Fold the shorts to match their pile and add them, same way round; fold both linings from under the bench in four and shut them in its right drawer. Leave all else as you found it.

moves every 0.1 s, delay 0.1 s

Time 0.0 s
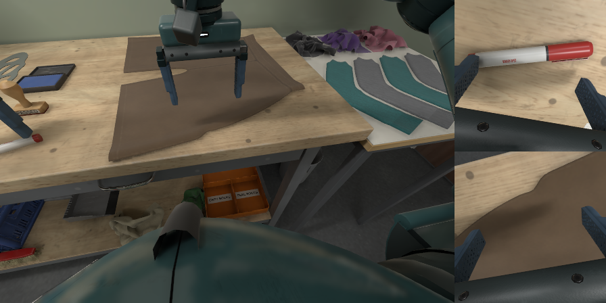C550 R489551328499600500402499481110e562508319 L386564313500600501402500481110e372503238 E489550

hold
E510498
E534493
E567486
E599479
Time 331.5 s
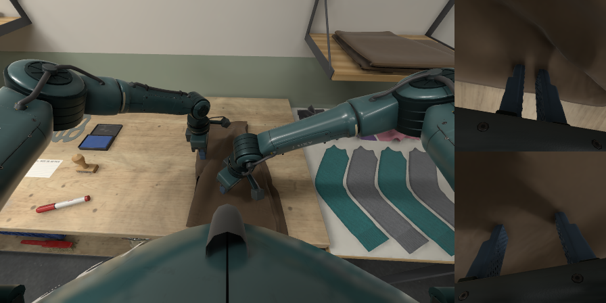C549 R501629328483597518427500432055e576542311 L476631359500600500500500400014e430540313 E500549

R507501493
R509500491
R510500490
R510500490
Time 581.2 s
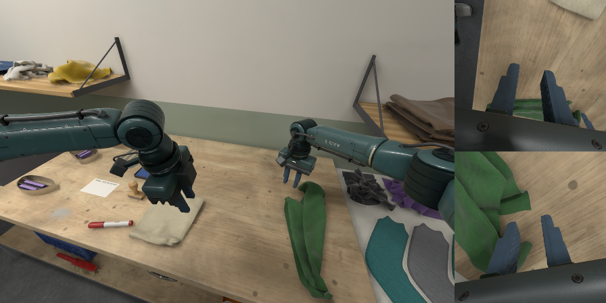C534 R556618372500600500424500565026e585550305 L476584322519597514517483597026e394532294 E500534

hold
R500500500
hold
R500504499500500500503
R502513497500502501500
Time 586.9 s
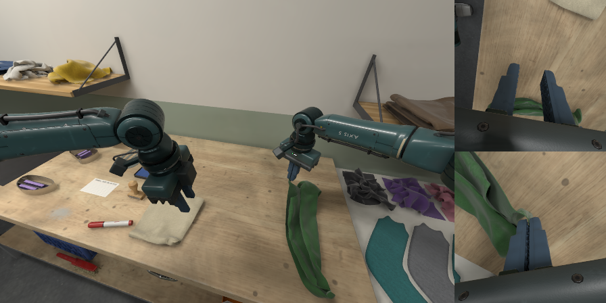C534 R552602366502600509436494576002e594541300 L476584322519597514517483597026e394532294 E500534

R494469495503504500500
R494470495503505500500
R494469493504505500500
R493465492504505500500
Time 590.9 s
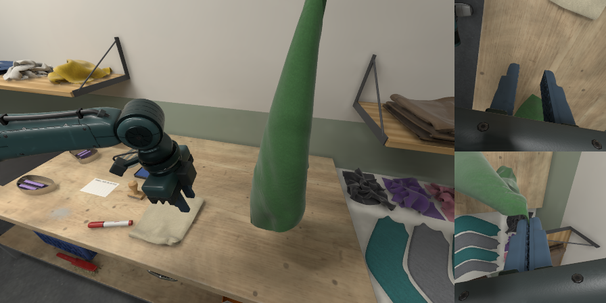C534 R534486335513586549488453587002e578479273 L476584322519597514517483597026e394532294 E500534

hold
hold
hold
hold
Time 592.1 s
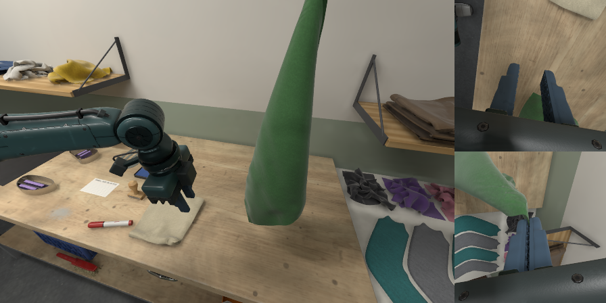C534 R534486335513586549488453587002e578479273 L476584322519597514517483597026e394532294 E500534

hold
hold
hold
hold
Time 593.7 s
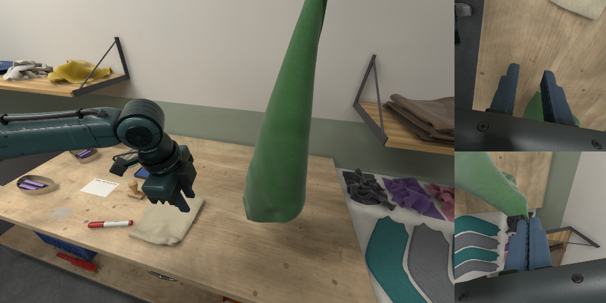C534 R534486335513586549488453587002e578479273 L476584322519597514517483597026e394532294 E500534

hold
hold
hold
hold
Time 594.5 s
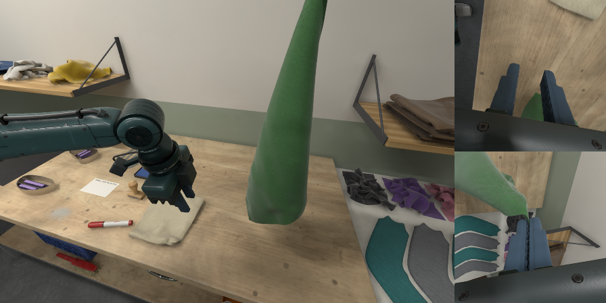C534 R534486335513586549488453587002e578479273 L476584322519597514517483597026e394532294 E500534

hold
R500500500500499500500
R500500500499495497500
R500500500498490494500
R500500500498487493500
R500500500498486493500
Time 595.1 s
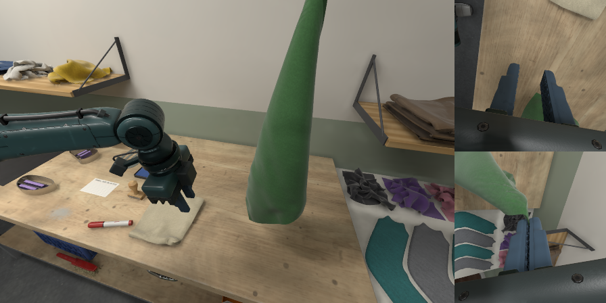C534 R534486335513587548476455586002e578480273 L476584322519597514517483597026e394532294 E500534

R501500500498487493500
R501500501498487492500
R500500500498487492500
R499500500498487493500
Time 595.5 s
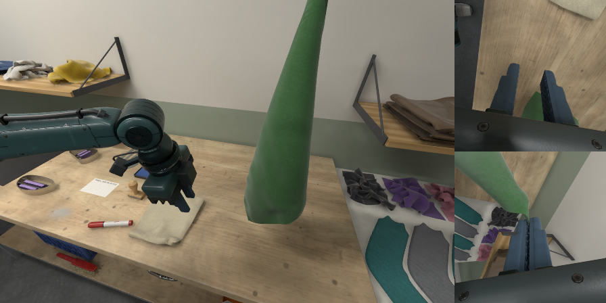C534 R534486335513587548454462580002e578480274 L476584322519597514517483597026e394532294 E500534

R499500500498487493500
R500500500498486493500
R500500500498486493500
R500500500498487492500
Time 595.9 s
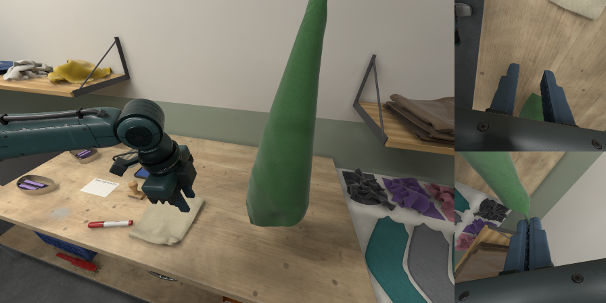C534 R534486335512587548435470570002e578481275 L476584322519597514517483597026e394532294 E500534

R500500500498487492500e499496495
R500500500498487493500e499494492
R500499499498487493500
R500500500498487493500
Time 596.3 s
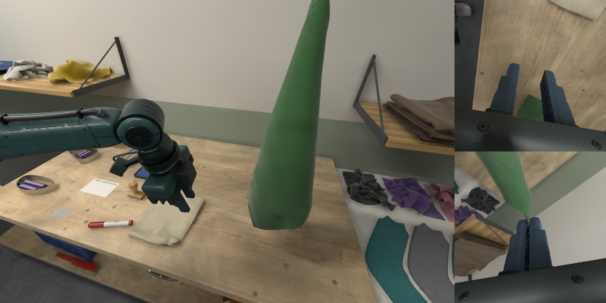C534 R534486335512587548420480556002e578480273 L476584322519597514517483597026e394532294 E500534

R500500501498487492500
R501500500498487492500
R500500500498487493500
R500500500498487493500
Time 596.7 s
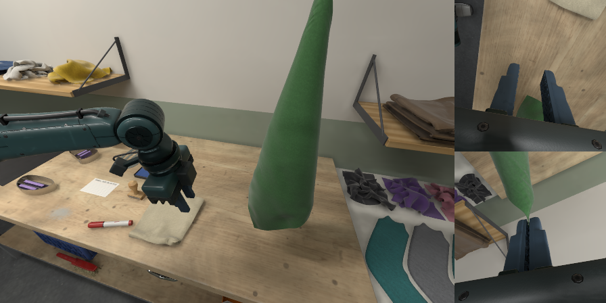C534 R534486335513587548409491539002e578480274 L476584322519597514517483597026e394532294 E500534

R500500500498487493500
R500500500498486492500
R500500500498486492500
R500500500498488493500
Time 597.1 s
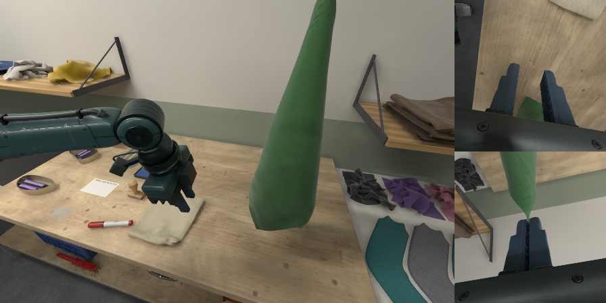C534 R534486335513587548402503520002e578481275 L476584322519597514517483597026e394532294 E500534

R500500500499493496500
hold
hold
hold
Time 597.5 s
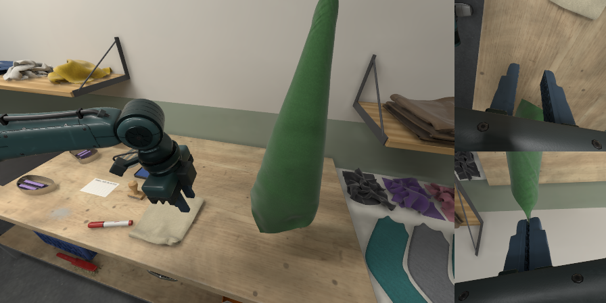C534 R534486335513586549401508511002e578481275 L476584322519597514517483597026e394532294 E500534

hold
L500500501501500500500
L499500504502499500500
L498500508503499500500
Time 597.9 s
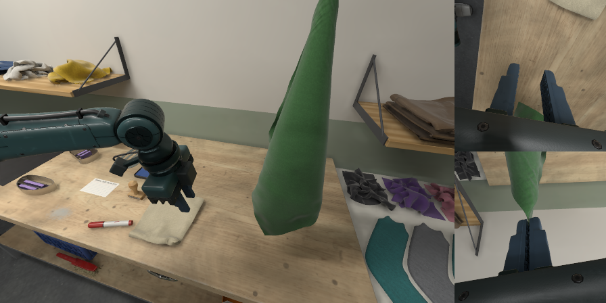C534 R534486335513587549401508511002e578481275 L476584322519597515517482597026e394532294 E500534

L497500511505498500500
L497500514507498500500
L496500517509498500500
L495499520510497500500
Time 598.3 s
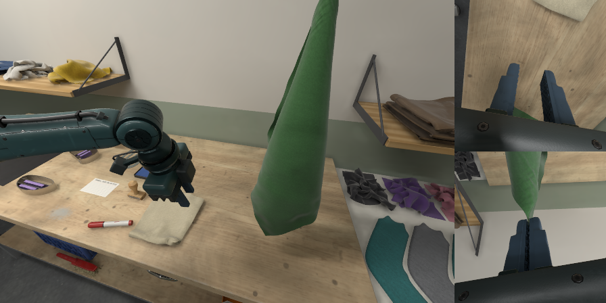C534 R534486335513587549401508511002e578481275 L475584327518595524515474595026e393533294 E500534

L494497523512496500500
L493495526513496500500
L492494527515497500500
L492492529516497500500
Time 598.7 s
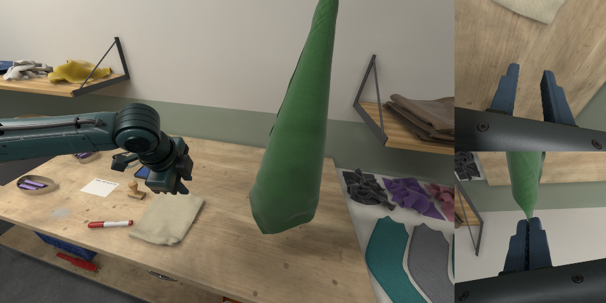C534 R534486335513587549401508511002e578481275 L472582338516589542510457590026e391533293 E500534

L491489530517497500500
L490486531519497500500
L490483531520497501500
L490480530521498501500
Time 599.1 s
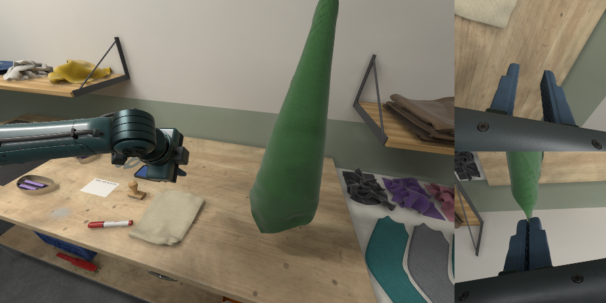C534 R534486335513587549401508511002e578481275 L468577351514575564506434575026e390534291 E500534

L490477529522499500500
L491475527523500500500e495502495
L491472524524500501500e495500495
L492469521524501502500e495500495
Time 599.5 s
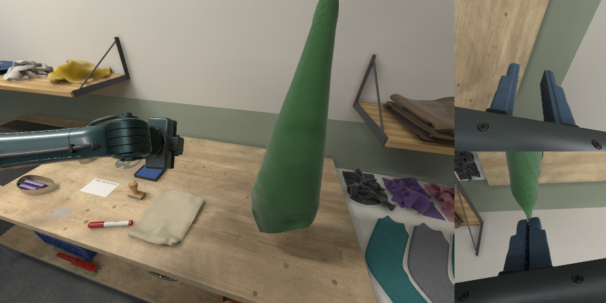C534 R534486335513587549401508511002e578481275 L463567363512550586506414550026e387535289 E500534

L494467517524503502500e494503494
L496466513525504503500e494503494
L498467508525505504500e494504494
L500467504524506505500e494504494
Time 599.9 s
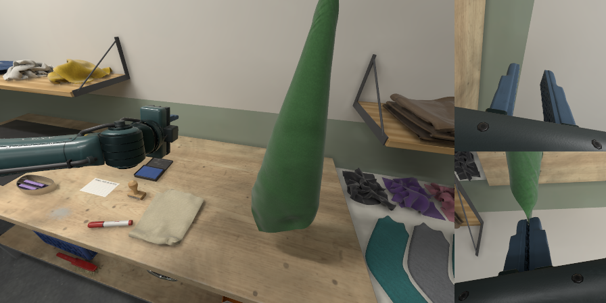C534 R534486335513587549401508511002e578481275 L461552370515517597511402516026e385536287 E500534

L502468500524507505500e494505494
L505471495524508506500e494504494
L507474490523508508500e493503493
L509477487522509509500e494503493
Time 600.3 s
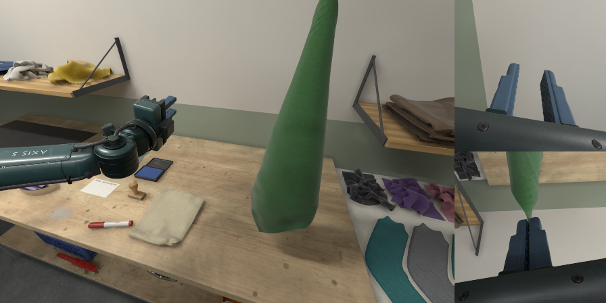C534 R534487335513586549401508511002e578481275 L462540369525484595520404479026e382538284 E500534

Re499499497 L511481484521510510500e494503493
L512486481520510511500e494503493
L513492479518510512500e494502493
L514498479517510513500e494505493
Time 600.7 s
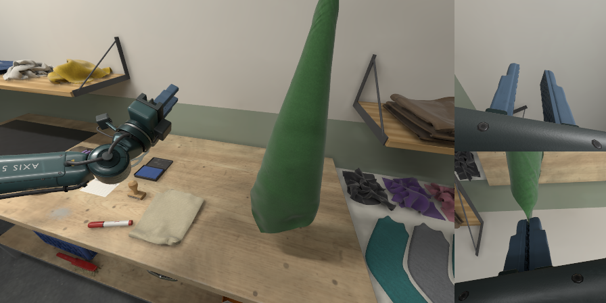C534 R534486335513587549401508511002e578480274 L467533362542462582529419448026e379539281 E500534

L515504478516510514500e495503494
L514509478514510514500
L513512477513510515500
L512518478512509515500
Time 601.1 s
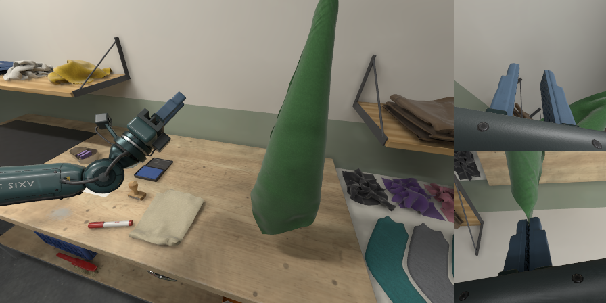C534 R534487335513587549401508511002e578481274 L473535352562457566534440428026e377541278 E500534

L511521479511509516500
L510524481510508516500
L508524482510507515500
L506526483509507515500
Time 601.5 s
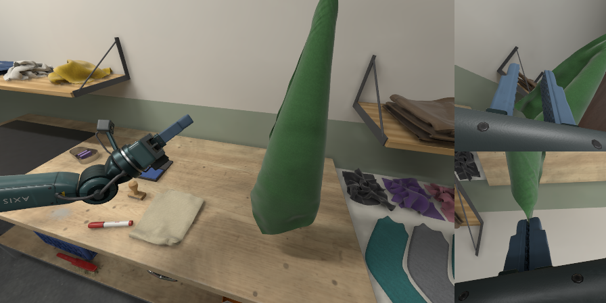C534 R534487335513587549401508511002e578481274 L478545343579464551537461416026e376541276 E500534

L505527484507506515500e497503495
L503527486506505514500e496504494
L502526487506505513500e496503495
L500525489506505513500e497501496
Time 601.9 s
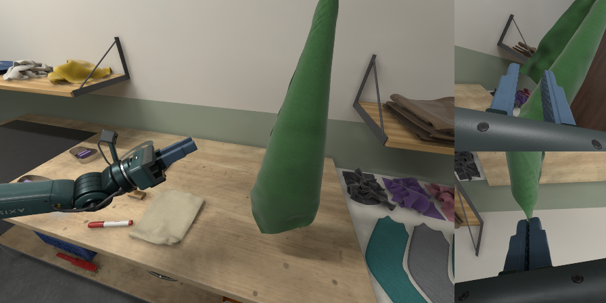C534 R534486335513587548401508511002e578480274 L479556337589477541536478409026e374542273 E500534

L500524491505504512500e498500497
L499522492504503510500e498500498
L498520493504502509500e497500497
L498517494504502508500e498500498
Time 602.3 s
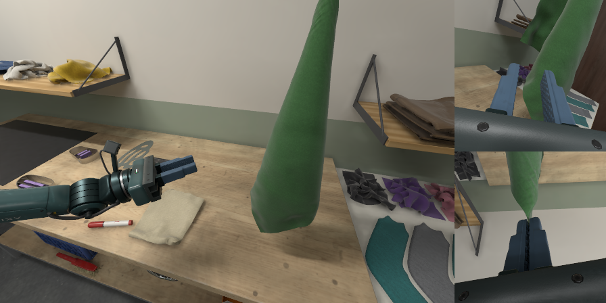C534 R534486335513587549401508511002e578480274 L479566333593490535534491406026e373542272 E500534

L498515495503502507500e499500498
L498512496502501506500e499500499
L498509497502501505500e499500499
L499506498501501503500e499500500
